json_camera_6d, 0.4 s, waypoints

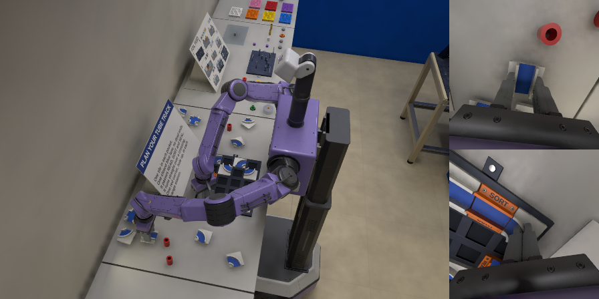R -92 205 1715, -3 69 73, -82 39 -41, 6. L -304 339 1588, -3 69 73, -19 71 -68, 33. Base. Camera 1425, 3 -69 -73
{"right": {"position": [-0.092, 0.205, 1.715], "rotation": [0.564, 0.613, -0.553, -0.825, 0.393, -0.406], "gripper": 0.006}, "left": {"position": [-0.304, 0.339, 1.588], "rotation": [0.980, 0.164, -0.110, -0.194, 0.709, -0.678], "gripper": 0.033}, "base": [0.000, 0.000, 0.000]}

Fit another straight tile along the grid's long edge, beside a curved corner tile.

{"right": {"position": [-0.091, 0.205, 1.716], "rotation": [0.565, 0.614, -0.552, -0.825, 0.393, -0.407], "gripper": 0.016}, "left": {"position": [-0.304, 0.339, 1.588], "rotation": [0.981, 0.163, -0.110, -0.194, 0.709, -0.678], "gripper": 0.000}, "base": [0.000, 0.000, 0.000]}
